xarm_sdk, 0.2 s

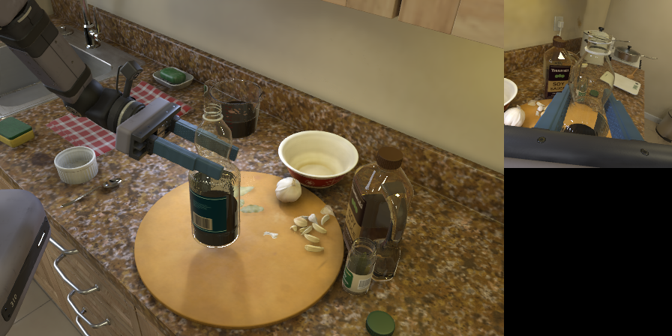R 452 172 211, 88 -40 -23, -40 -91 8, 53. Camera 470 -424 655, 4 79 -61, 100 -4 1
arm.set_servo_cartesian([451.7, 171.9, 210.7, 160.6, -75.8, -4.6])
arm.set_gripper_position(350)

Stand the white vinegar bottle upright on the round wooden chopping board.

arm.set_servo_cartesian([448.6, 161.5, 194.1, 169.0, -76.3, -14.9])
arm.set_gripper_position(285)
